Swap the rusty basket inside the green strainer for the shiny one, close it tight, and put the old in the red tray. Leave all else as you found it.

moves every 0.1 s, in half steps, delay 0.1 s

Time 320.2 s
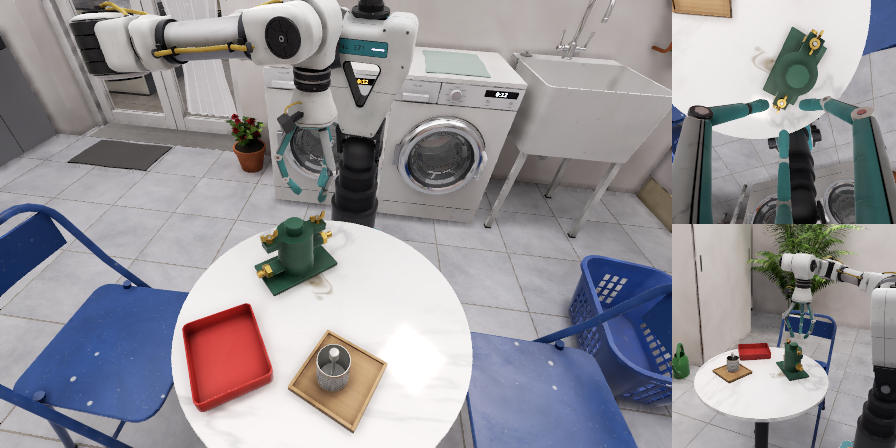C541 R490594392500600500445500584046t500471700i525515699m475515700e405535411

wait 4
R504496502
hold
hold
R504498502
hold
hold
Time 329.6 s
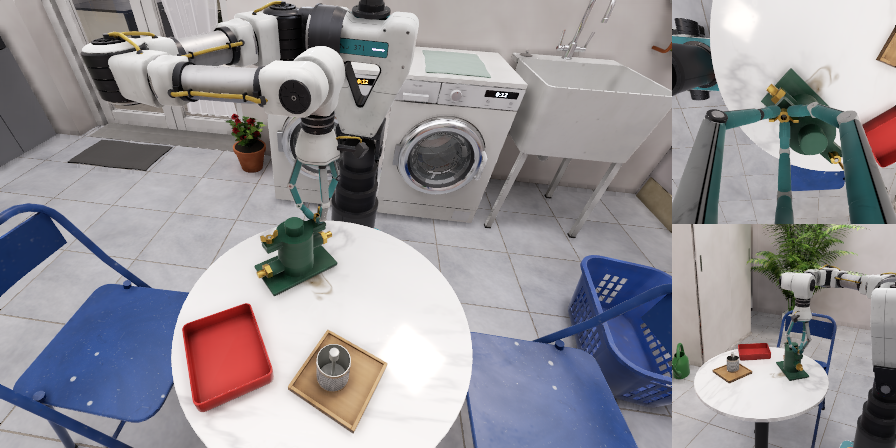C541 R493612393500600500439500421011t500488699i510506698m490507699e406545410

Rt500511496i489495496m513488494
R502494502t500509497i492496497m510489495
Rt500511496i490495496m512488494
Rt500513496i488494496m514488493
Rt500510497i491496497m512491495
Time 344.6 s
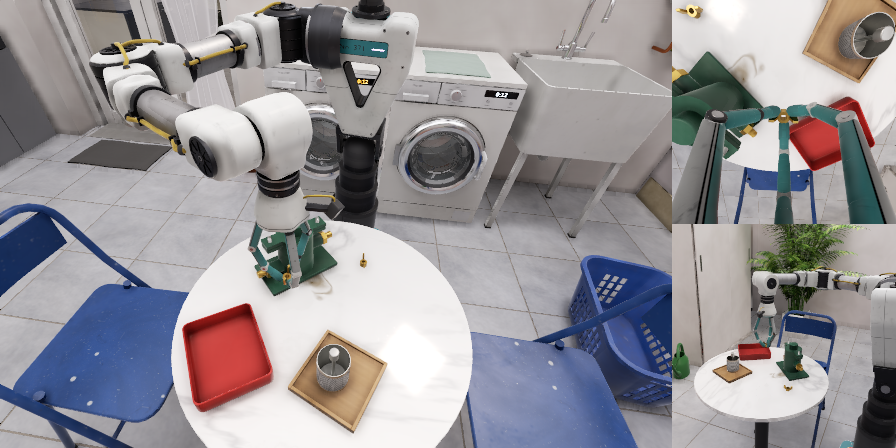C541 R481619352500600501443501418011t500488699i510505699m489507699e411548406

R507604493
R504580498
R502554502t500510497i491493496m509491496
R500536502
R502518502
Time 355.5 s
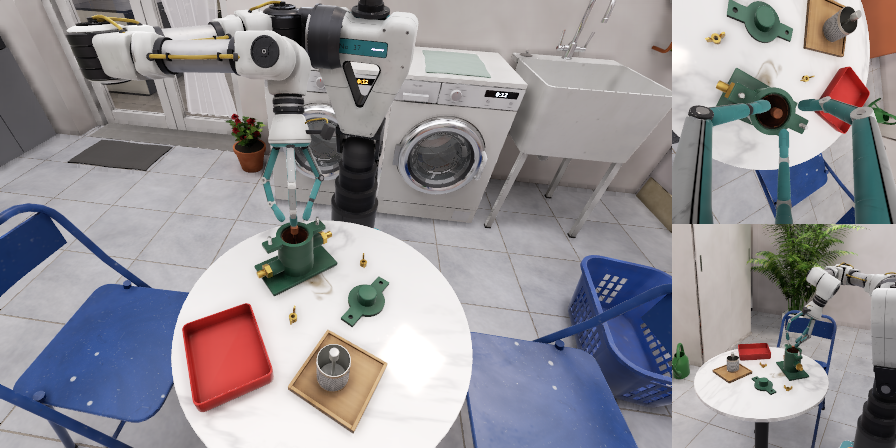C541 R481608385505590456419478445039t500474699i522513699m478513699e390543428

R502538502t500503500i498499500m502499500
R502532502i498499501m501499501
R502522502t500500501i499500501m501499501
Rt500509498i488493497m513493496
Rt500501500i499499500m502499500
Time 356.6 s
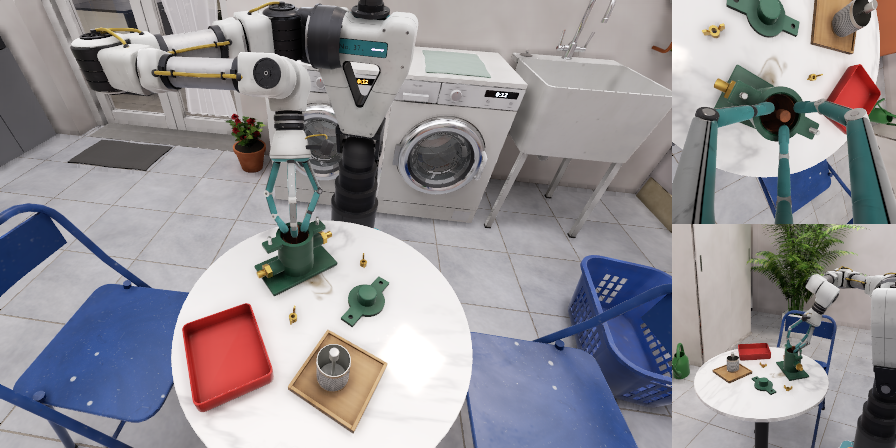C541 R481615385505590456419478445030t500479699i518511699m482510699e389547428

Rt500505500i497498500m503498500
Rt500505500i496498500m503498500
Rt500505500i496498500m504498500
Rt500505500i496498500
Rt500501500i500499500m500500501
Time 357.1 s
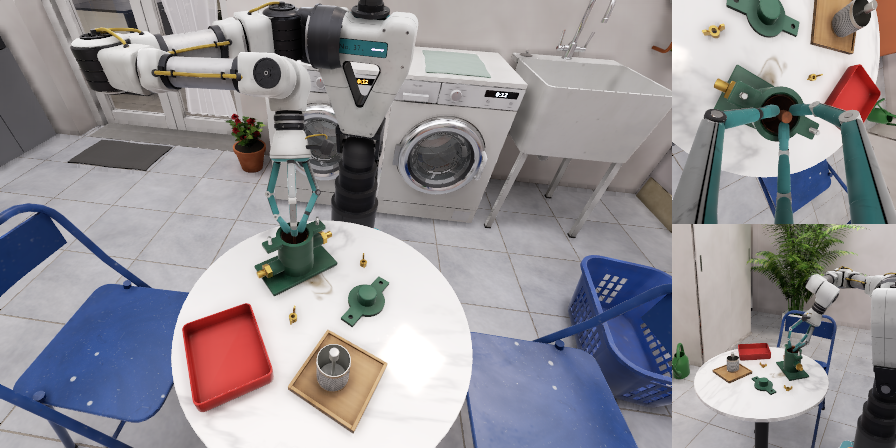C541 R481615385505590456419478445015t500487700i512507699m487507699e390547428

Rt500505498i494496498m506496498
Rt500510496i487492495m513492495
R502496502t500514494i482490492m518490492
R504482502t500513495
R504462502t500512496i484491493
R504432502t500511496m516489493
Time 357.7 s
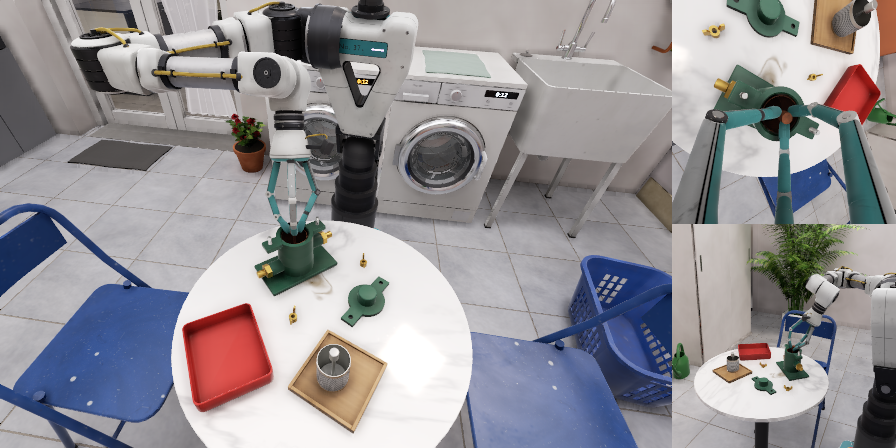C541 R481614385505590456419478445011t500490698i510506699m489507699e390547428

R502408500
R500386496500502502500
R499380490502504500500e501434506
R491398473502506500500e497446510
R483426452500506500500
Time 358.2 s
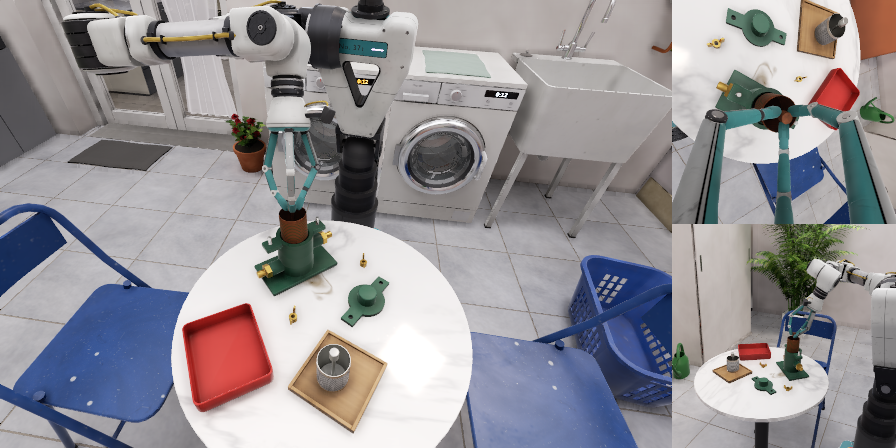C541 R480596384505590456419478446011t500489698i510506699m488507699e390537428

R465458421500508500500
R454480394500510500500
R446492373500510500500
R440500362498512502500
R438508358498512502500e505514491
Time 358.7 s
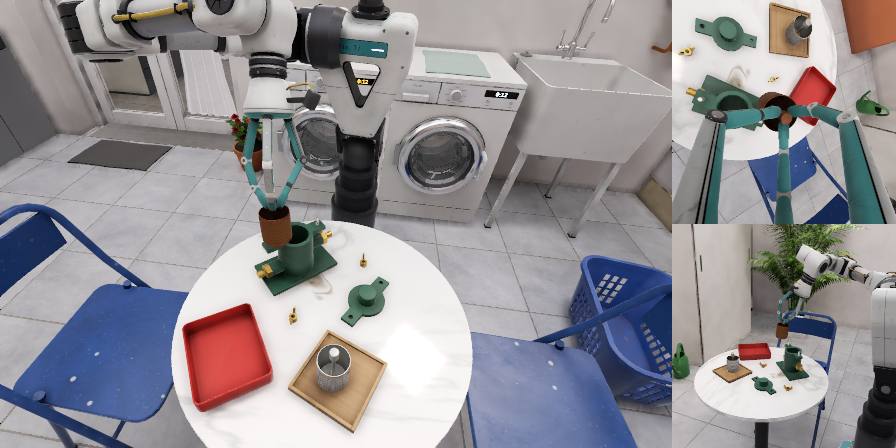C541 R473587368503590457416479450011t500489698i510506699m488506699e389534429

R438518360498512500500e509514487
R443536368498512500500m517490492
R448558381498512500500
R459584404498510502500
R470602429496510502500
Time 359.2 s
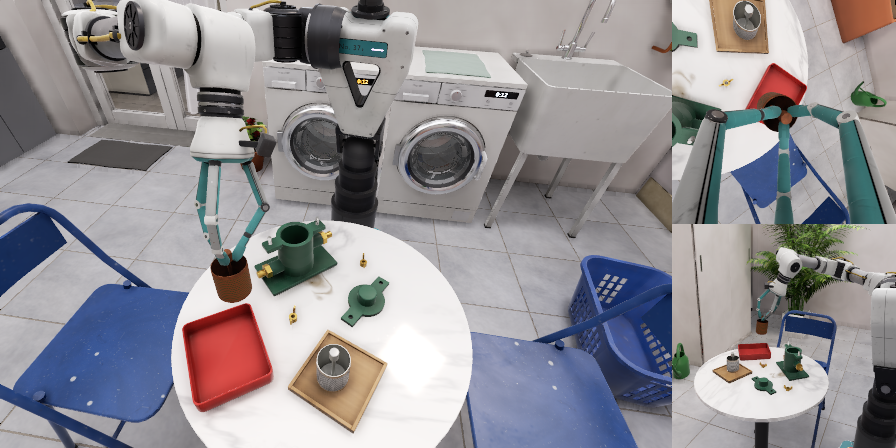C541 R460592339499591458412479458011t500489698i510506699m489507699e392537425

R483604458496508500500
R494592479496508500500
R499560492
hold
hold
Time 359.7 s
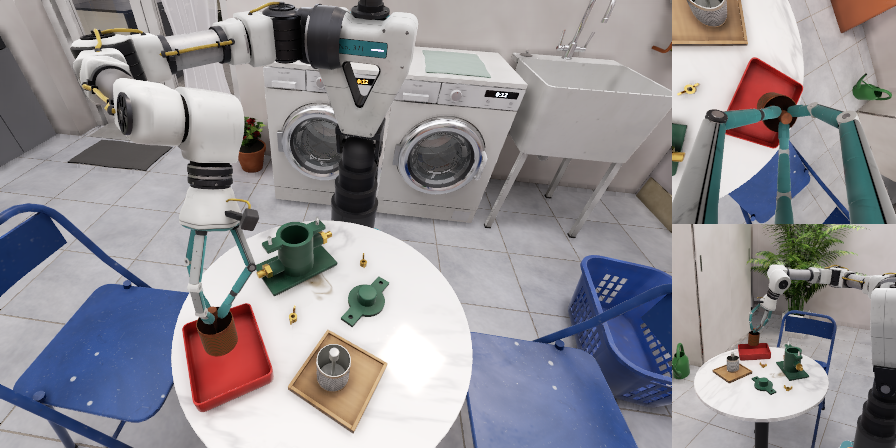C541 R455612329496590457410478463011t500489698i510506699m489507699e394547422

hold
hold
R502508498508500501500
R504522496516500500500
R503540494518500500500i484493494
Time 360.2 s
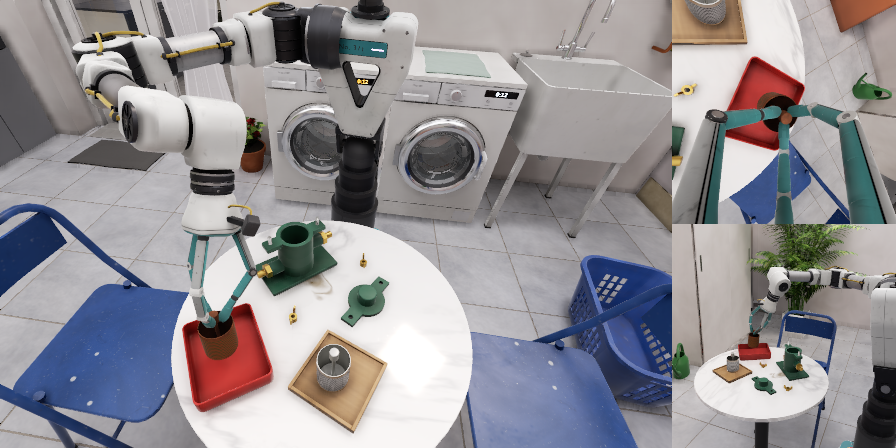C541 R455613329495590457409478464011t500489698i510506699m489507699e394547422

R506552495514500500500
R502548500508500501500
R504538502
R502522502
hold
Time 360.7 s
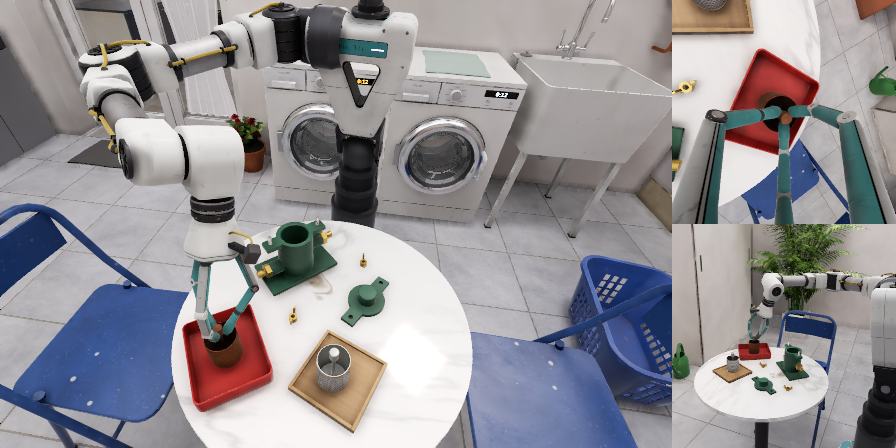C541 R455623328495594466409482462011t500489698i510507699m488507699e398551418

hold
hold
Rt500510497i485492494m518489492
hold
hold
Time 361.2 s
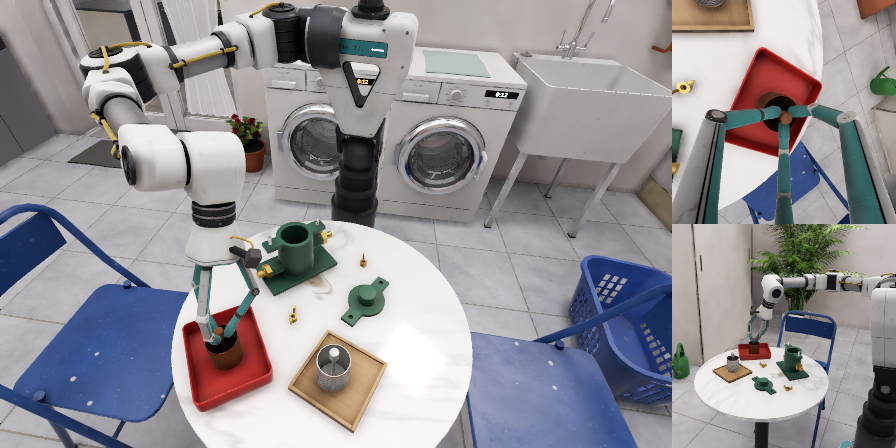C541 R455624328495594466409482462011t500489699i510506699m488506699e398551418

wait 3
R500500502t500505498i492496497m509495496
Rt500501500i500500501m500500501
Rt500499500i501501500m499500500
R502498502t500498500i501501500m499501500
R502496500t500498500i501501499m498501499
R502490500t500498500i502501500m498501500
R502474500t500493500i506503500m495503500
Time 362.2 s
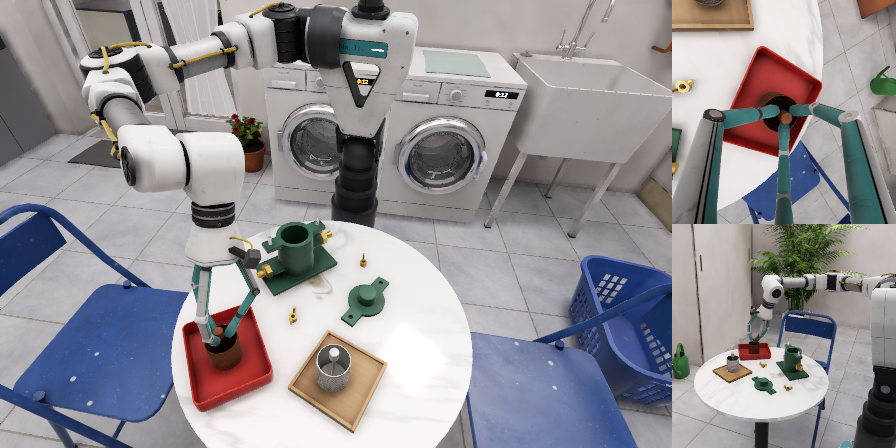C541 R455625328495594466409482462017t500486699i512508699m486508699e398552419

R504458502
R514440500498496500500t500495500i504502500
R532432498496490498500i502501500
R570440492494484499500
R605456486490480497500
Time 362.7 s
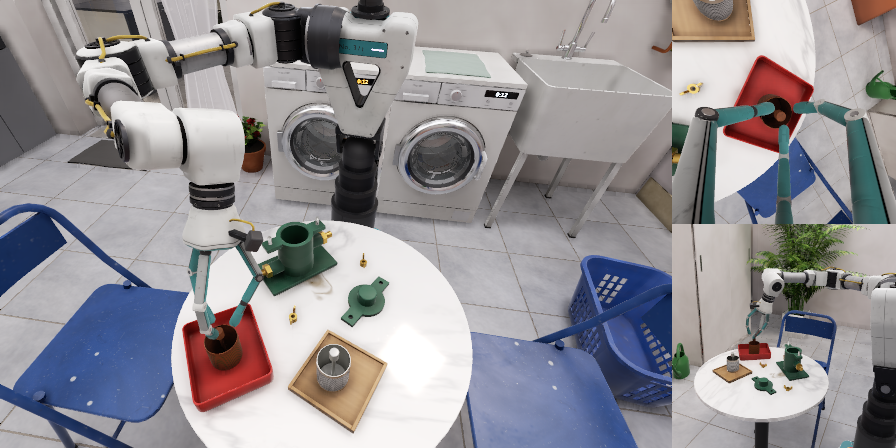C541 R457615328497593465411482459030t500479699i518511699m482510699e398548418

R637474481488476497500
R653488479486474498500
R659498478486474498500e572504442
R655506479486474498500
R629516484488478499500
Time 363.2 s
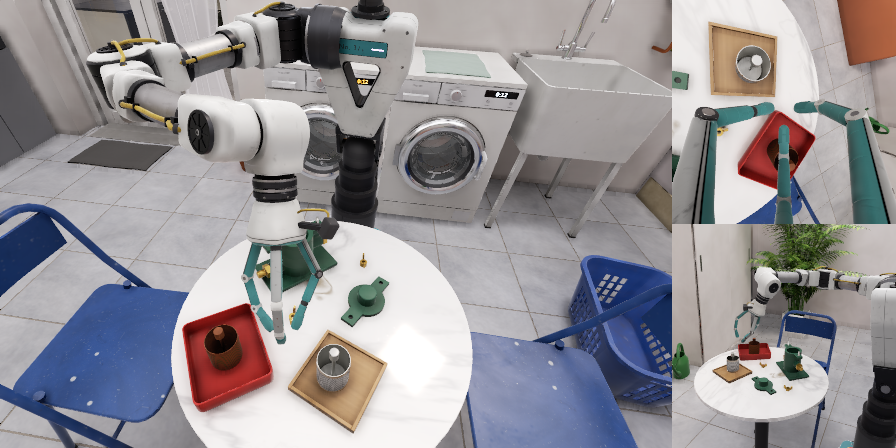C541 R486611323505590457418479446030t500479699i519511699m482511699e409547408

R597522489490482499500
R556520494492490499500
hold
R508502501
hold
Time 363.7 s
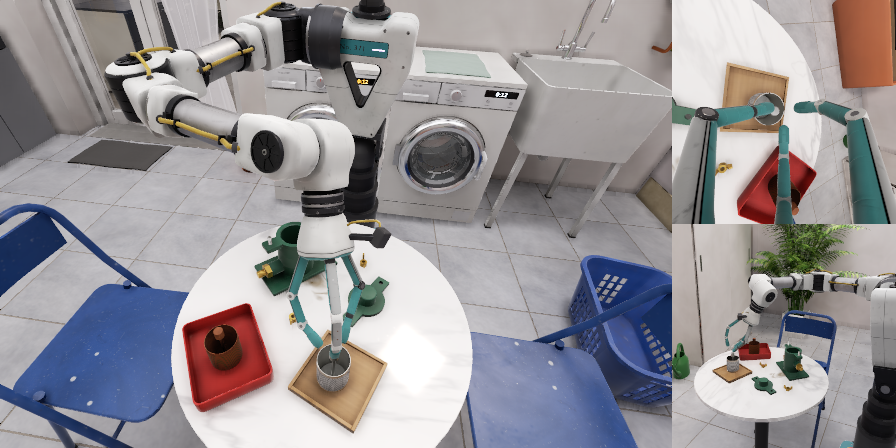C541 R502614320510587452424475440030t500479699i519511699m482511699e419549401

hold
R504510502
R508524503
R508538503
R506542503
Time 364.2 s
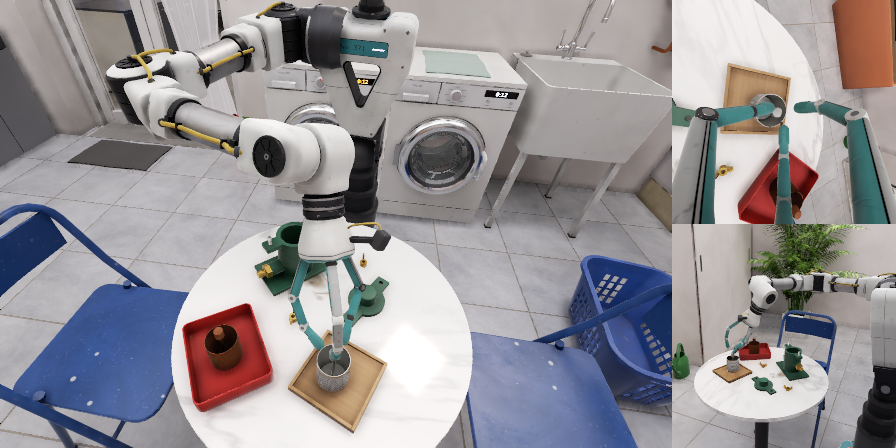C541 R502617320510587452424476440030t500479699i519511699m482511699e419550401

R504536502
R502526502
R502514502
hold
hold
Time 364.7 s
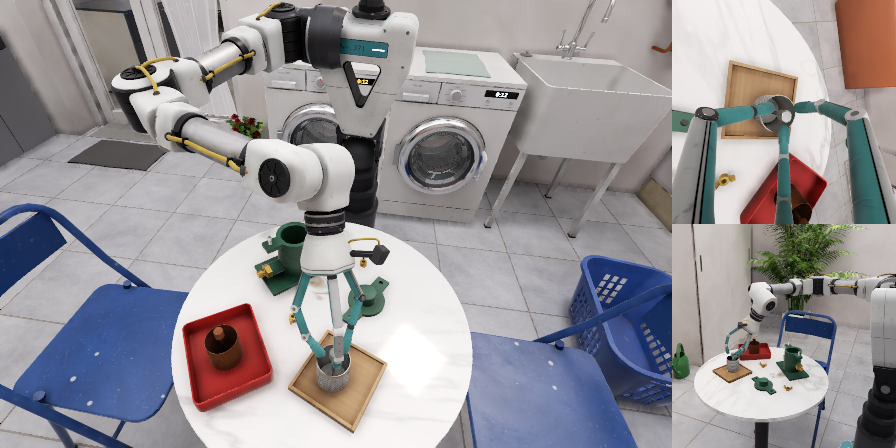C541 R503623320510587452424476440030t500479699i519511699m482511699e420554401

hold
Rt500502500i498499500m501499500
Rt500504500i496498500m503498500
hold
Rt500504500i497498500m503498500
Rt500504500i497498500m503498500
Ri497498500m503498500
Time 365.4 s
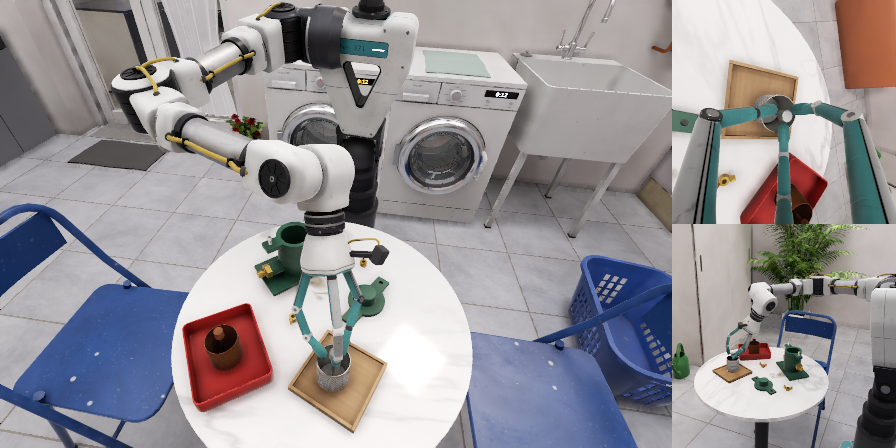C541 R503623320510587452424476440020t500484699i514509699m485508699e419554401

Rt500504500i497498500m503498500
Ri496497500m503498500
Rt500499500i501500500m503498500
Rt500502499i496498498m503499499
Rt500508497i490494495m509495496
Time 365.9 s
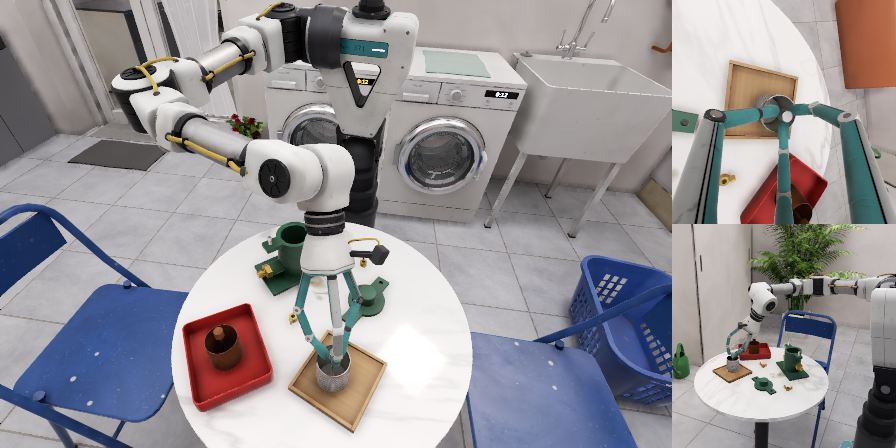C541 R503623320510587452424476440016t500486699i513508700m488506699e419554401

Rt500511497i487493495m511494496
R502496502t500509497
R502482502i489493496m510494496
R502460502i489492496
R501428508
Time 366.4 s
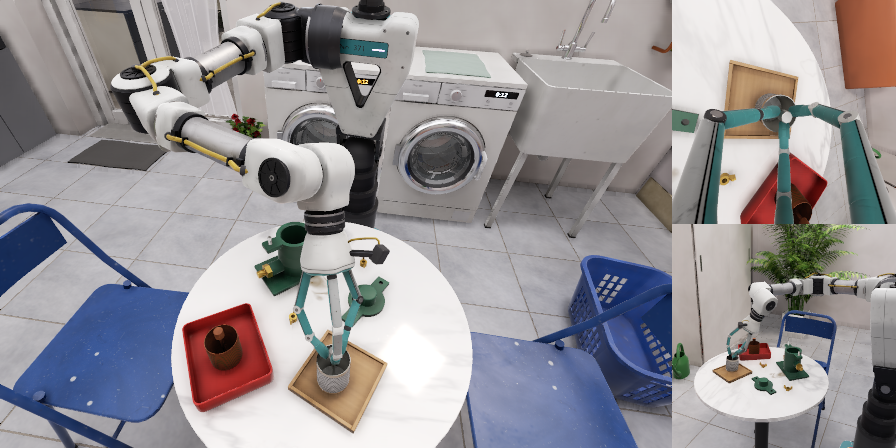C541 R503622320510587452424476440012t500488699i511507699m489506699e419554401

R498400516500502500500
R488378540500504500500t500509497m511493495
R481370565t500510497i488492495m513492495
R471380596500504500500t500512496i486491494m515491494
R461398619500504500500i485490494m515490494
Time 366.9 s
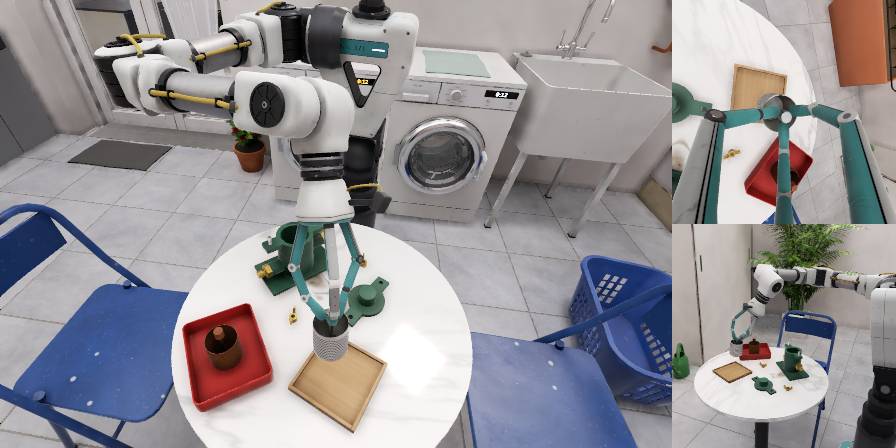C541 R500601327509587452423476441012t500488699i510507699m489506699e416544402

R453424638502506502500
R448444649502506502500
R447464657502506502500
R447480659
R447494659502504500500
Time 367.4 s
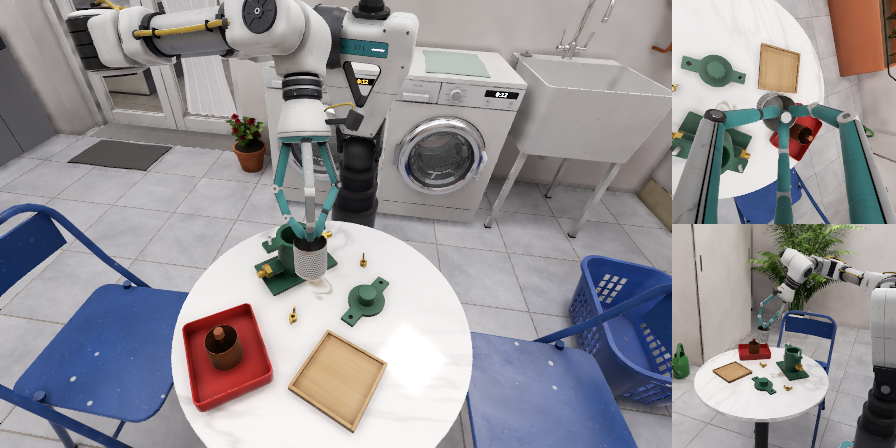C541 R490587356507587451421475444011t500488699i510506699m489506699e402535414

R448504651502504500500
R458516627502504502500e449500566
R471524596502504502500e460500553
R484520556e478504533
R495510527
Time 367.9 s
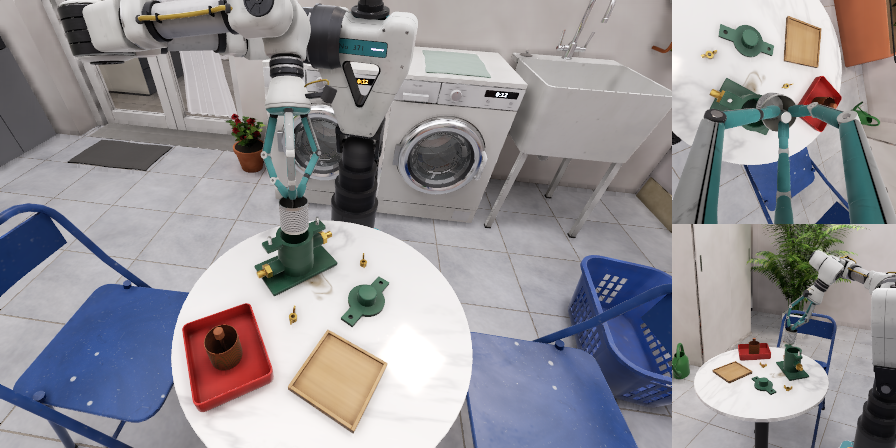C541 R481590383506587451419475446011t500488699i510506699m489506699e390534428

R501502510
hold
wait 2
R504504498510500501500
R504514496518500502500i487490494m515489493
R503536494523500504500
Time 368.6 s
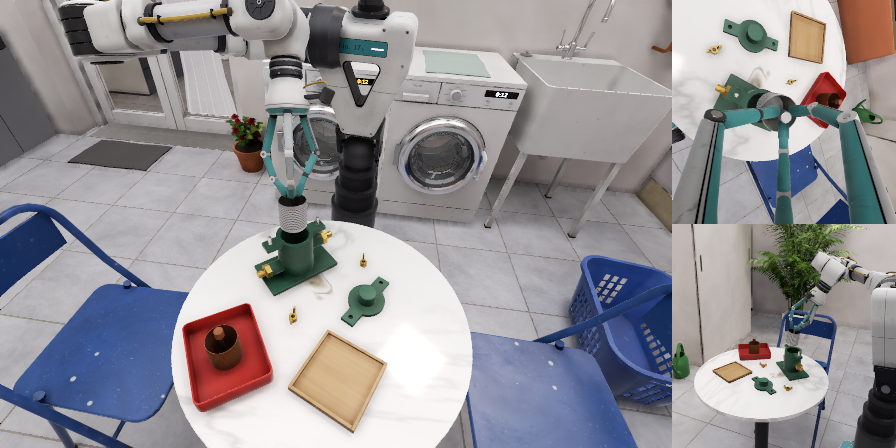C541 R480591385506588452419476446011t500488699i510506699m489506699e389534429

R503556494521500504500
R504576498514500502500
R504584500
R502580502
R502568504
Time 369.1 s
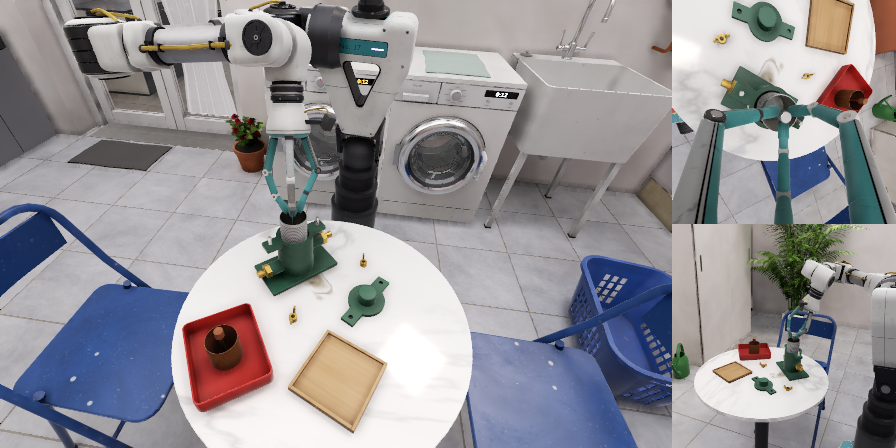C541 R481603384504593464419482444011t500488699i510506699m489505699e391541426

R502552504
R502538502
R502522502
hold
hold
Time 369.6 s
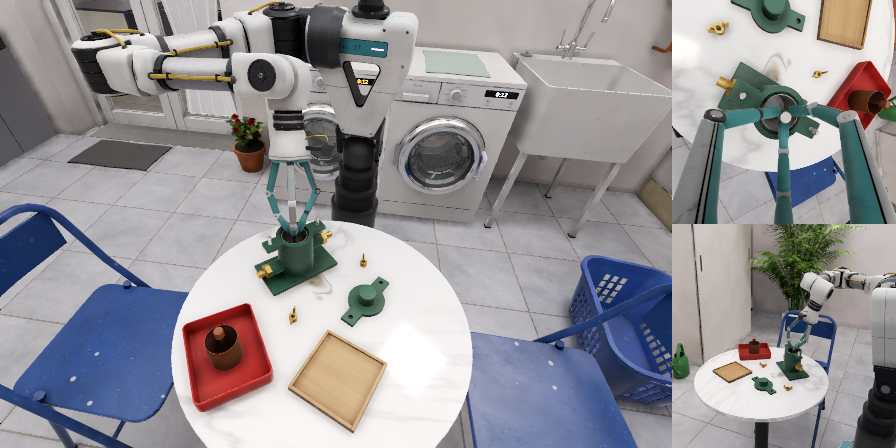C541 R481615385504593464419482444011t500488699i510506699m489505699e391548427

hold
Rt500510497i490493496m511492495
R502500502t500503499i497497499m504497499
R502498502t500499500i501500500m499500500
Rt500499500i501501500m499501500
R504494502t500498500i501501500m498501500
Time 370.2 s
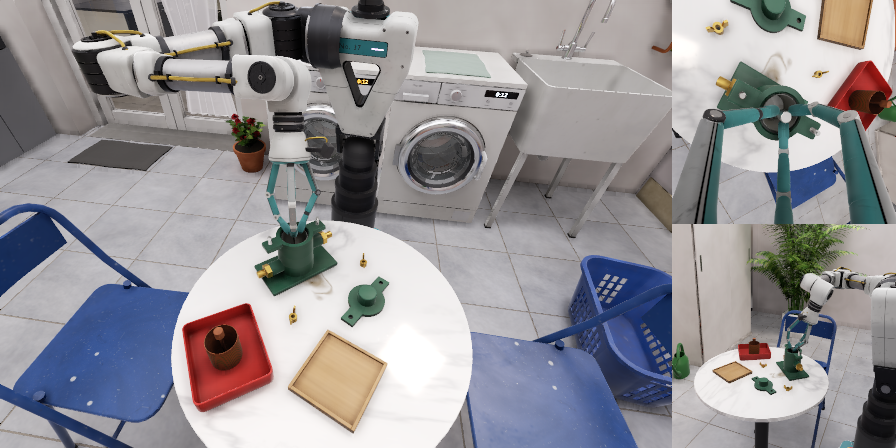C541 R480615385504593464419482444015t500486699i512507699m488506699e391548427

R504490500t500498500i502501500m498501500
R504476500t500494500i505503500m495503500
R504462500t500489500i510505500m490506500e496476502
R514448496500498500500t500485500i514508500m487508500e503468494
R529442487502494500500t500486500i513507500m487508500e518466478
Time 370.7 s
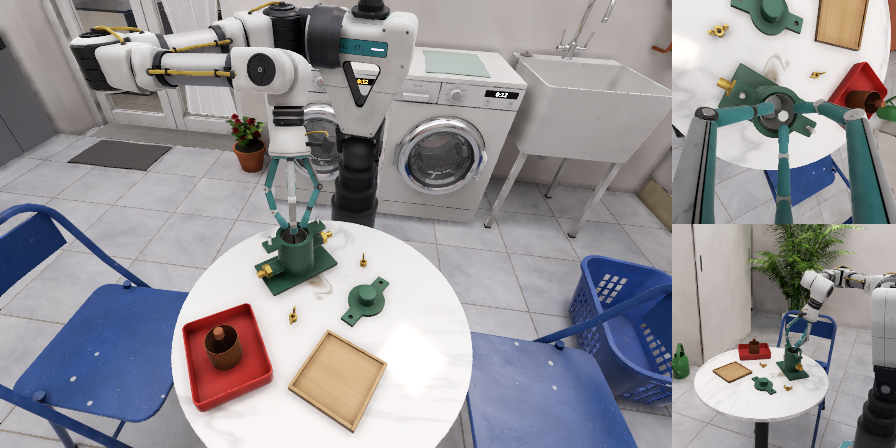C541 R481611384504593464419482444034t500476699i520511699m480511699e391546426

R561452469502488502500e544474447
R595466451502484502500e571484420
R623488434502482502500e600496400
R637508428504480502500e612508401
R635536429504480502500e609522413
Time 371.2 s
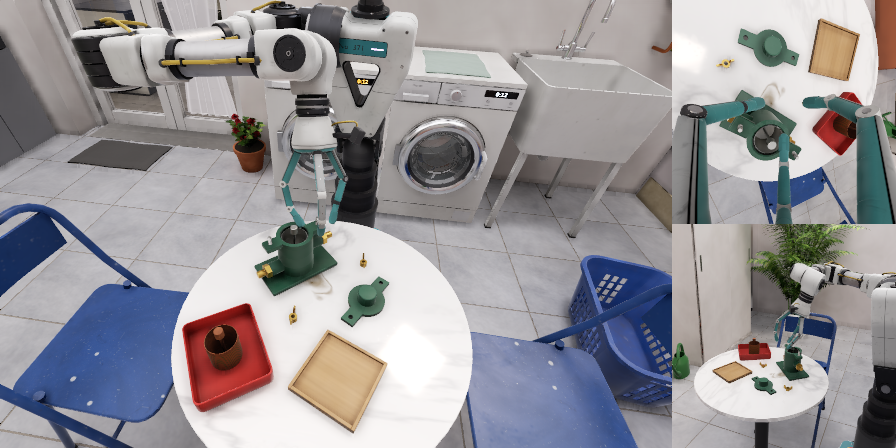C541 R497604376507594466425482436058t500465699i530517699m469518699e402541413

R624560436502478500500
R599588449500480500500
R574606461500480498500
R546610477500482498500
R525598487500486498500
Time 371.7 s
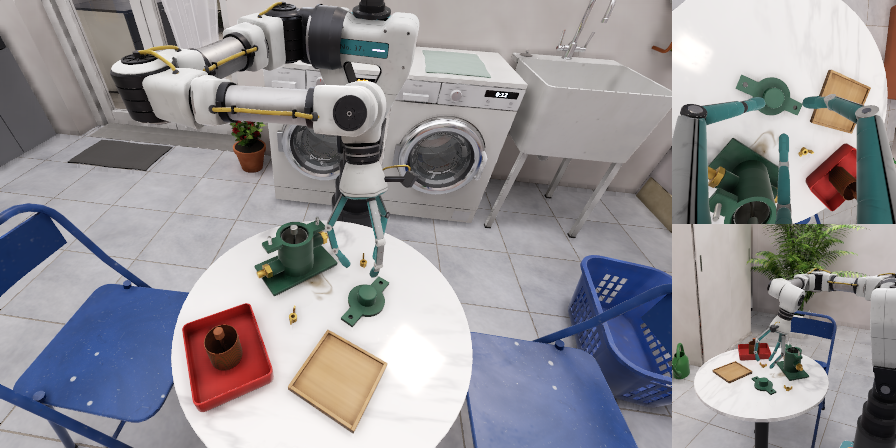C541 R519620363511595470435484425058t500465699i531517699m469518699e423548398

R512564497
R504532502500496500500
hold
hold
hold
R500512500
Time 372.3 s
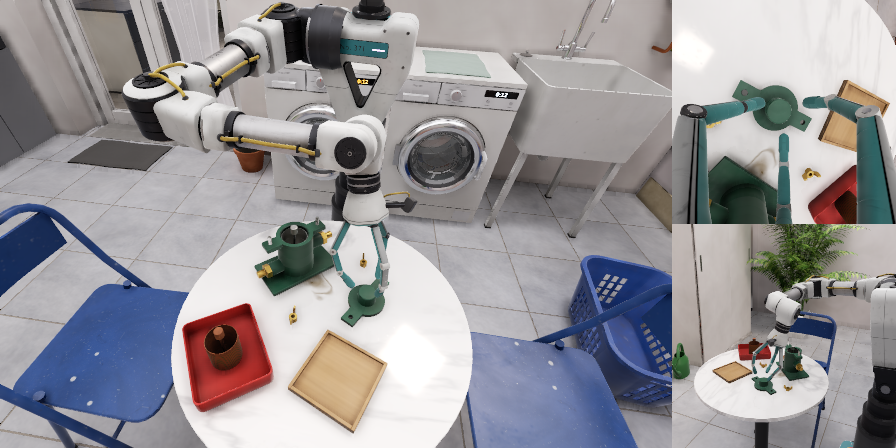C541 R521630362513595471439484422058t500465699i531517699m469518699e424556398

R502524500
R502538500
R502540502
R502536502498500500500
R502526502
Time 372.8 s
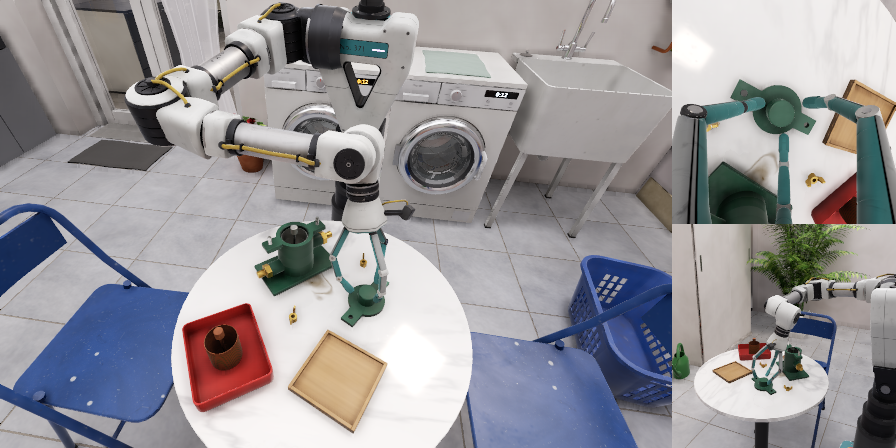C541 R521636362513595471439484422058t500465699i531517699m469518699e425559399

hold
R502506502
hold
hold
hold
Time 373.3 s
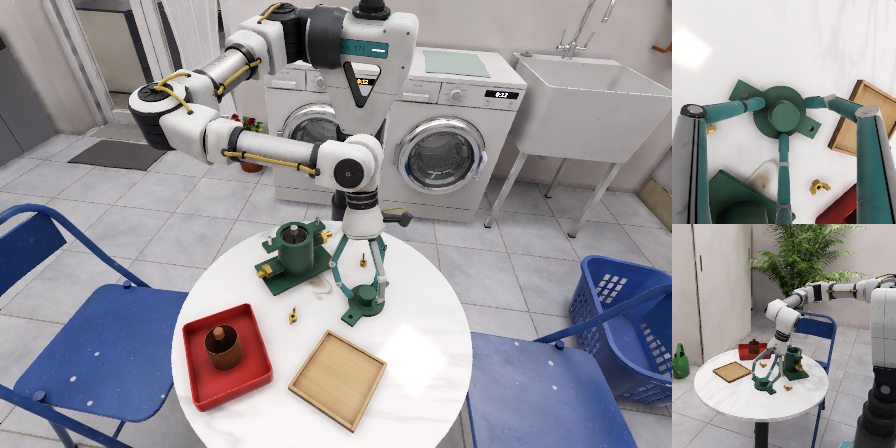C541 R521639362513595470439484422058t500465699i531517699m469518699e425561399

Rt500504500i496498500m504498500
hold
Rt500504500i496498500
Rt500504500i496498500m504498500
Rt500504500i496498500
Rt500504500i496498500m504498500
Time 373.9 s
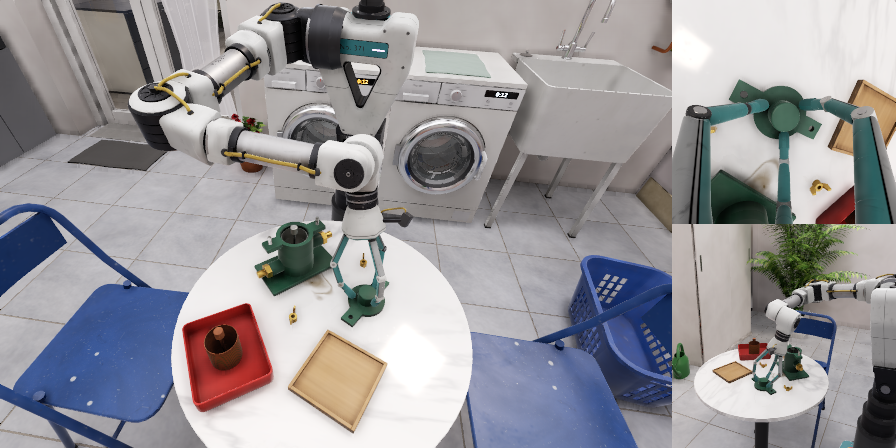C541 R521639362513595470439484422046t500471699i525514699m475515699e425561399

Rt500504500i496498500m503498500
Rt500504500i496498500m503498500
Rt500504500i501500500m503498500
Rt500503499i495497498m504497499
Rt500510497i486491495m513492496
Rt500513496i481489494m517490494
R500490502i483490495
R500472502
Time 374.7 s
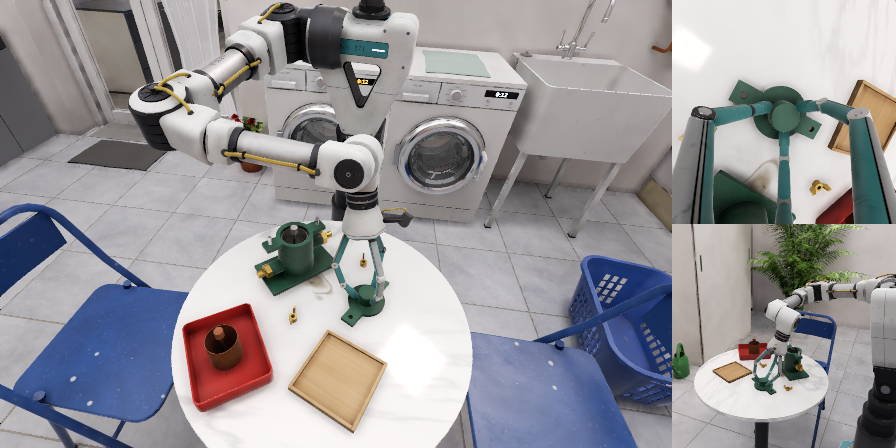C541 R521639362513595470439484422036t500476699i521512699m479513699e425561399

R500444502500504500500
R498412502500508500500t500514496i483491494m519489494
R489386509500512500500t500516495i481490493m521487492
R476360519500516500500t500518494i479488492m524485491
R455354529500518500500
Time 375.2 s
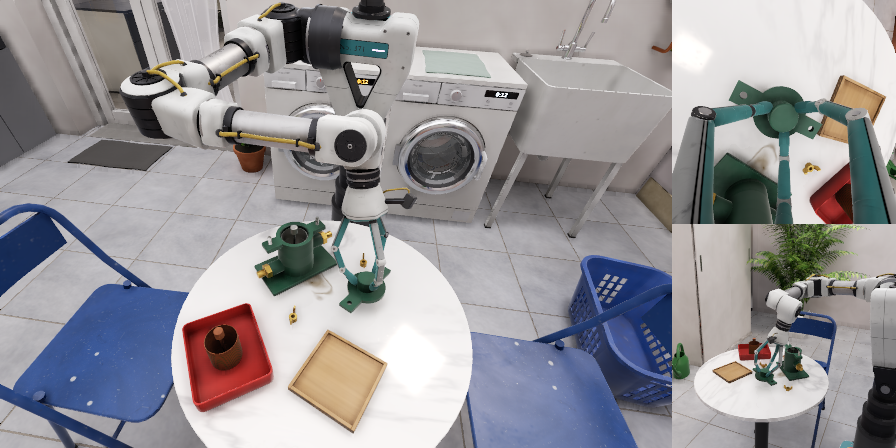C541 R519625363511595470436484425035t500476698i519511699m478513699e424555398

R434362542500518500500
R411390552500518502500t500517495
R390418563500518502500
R375446570500518502500
R370472575500518500500
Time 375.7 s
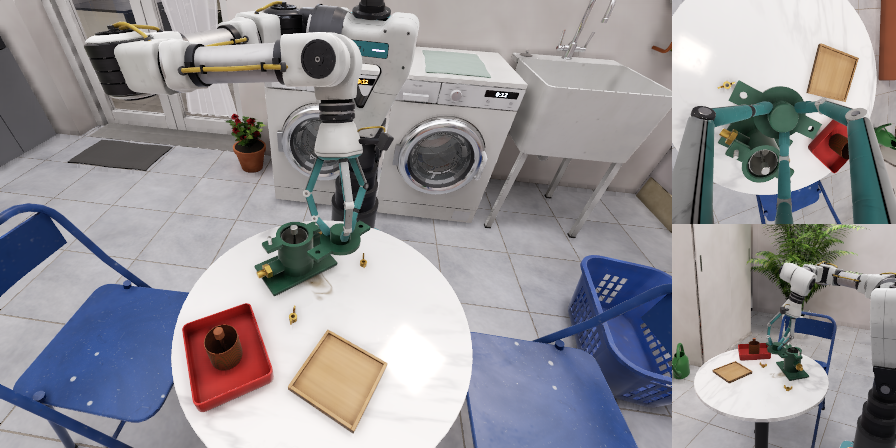C541 R502602372507595468427484434034t500477698i519511699m479513699e412541405

R381496570500518500500
R408514557502514500500
R442520537502510502500i479489492m523484491
R474514519
hold
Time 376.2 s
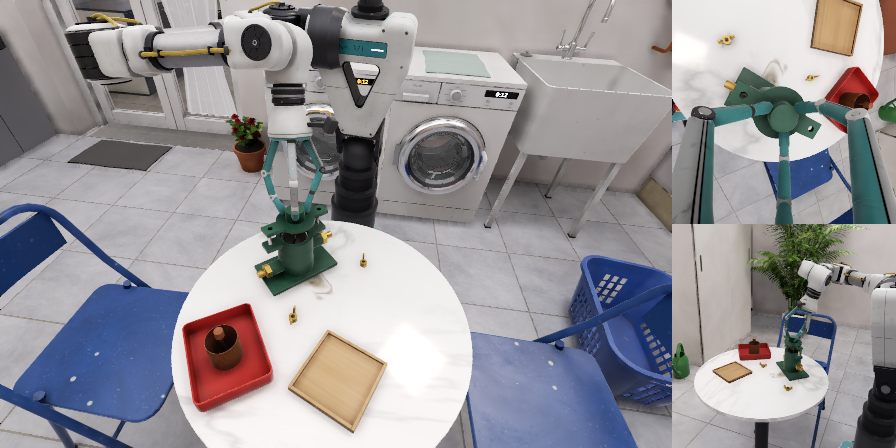C541 R481603384505595468420484442034t500477698i519511699m478513699e392541424

hold
hold
hold
hold
R502498500504500502500
R504502498506500503500e506496495
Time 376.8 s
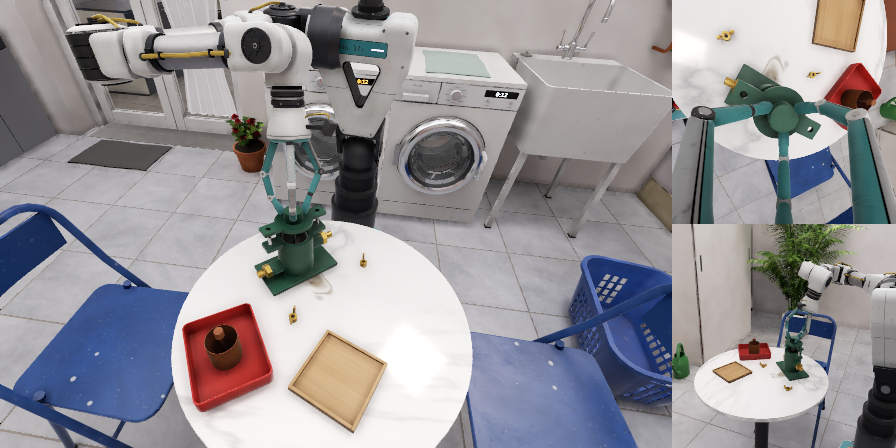C541 R481603385504595468420484442034t500477698i518512699m478512699e392542425

R504504496511500505500e507496491
R506506495511500507500
R504506498i481488493m524484490
R504510500
R502510502
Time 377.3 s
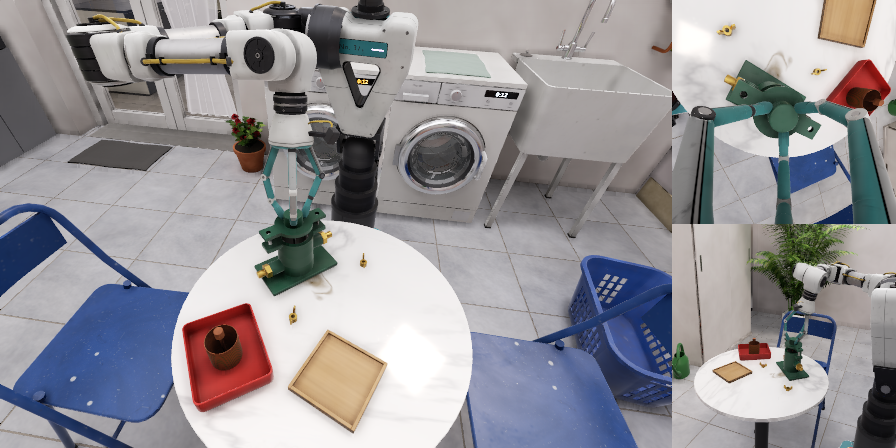C541 R481605384501597475420485441034t500476698i519511699m478512699e394541422

R502510504
R502510502
R502510502
R502510502
R502510502
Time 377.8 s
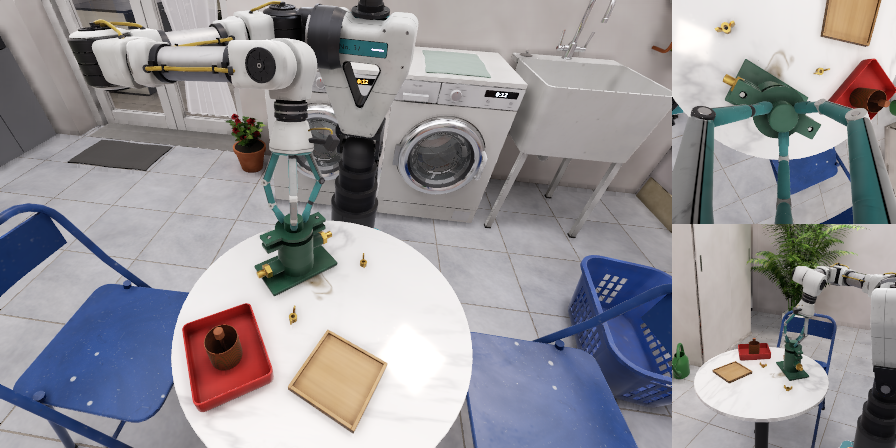C541 R481609384501597475420485441034t500476698i519511699m478512699e394543422

R502510502
R502508502
R502506502
hold
hold
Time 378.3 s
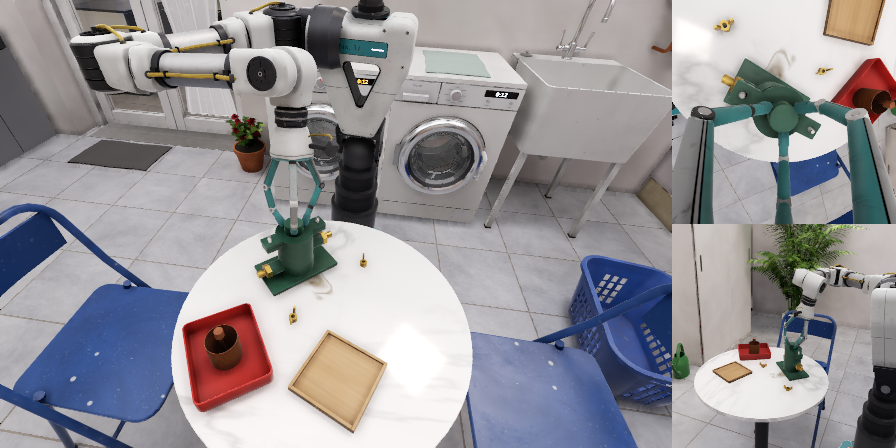C541 R481611384501597475420485441034t500476698i519511699m478512699e394545422

hold
R502500502t500509498i490494497m512491496
R502502502t500499500i500500501m500500501
R502500502i501500500m499500500
Rt500499500i501501500m499501500
R502496502t500498500i501501499m499501499
R502490502t500498500i502501500m498501500
R502478502t500493500i507504500m495503500
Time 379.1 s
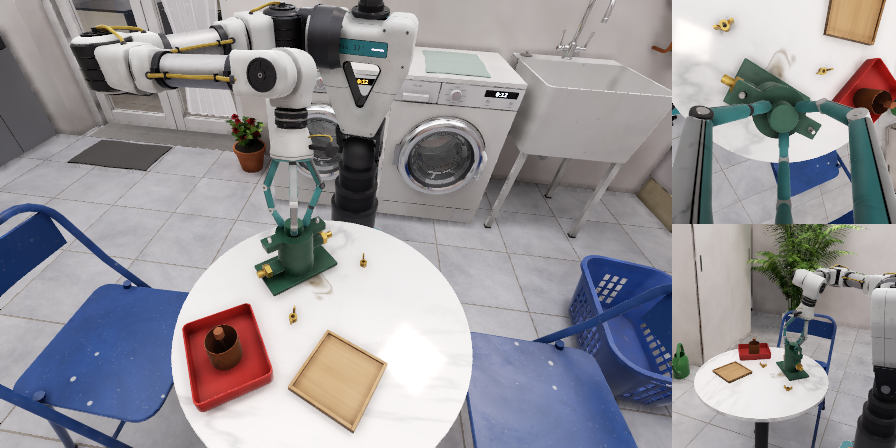C541 R481612384501597475420485441039t500474699i521512699m476514699e394545422

R504462502t500495500
R510446501502506498500t500496501i505503500
R522436502506512497500i502501500
R547448505508520495500
R578466509509526495500
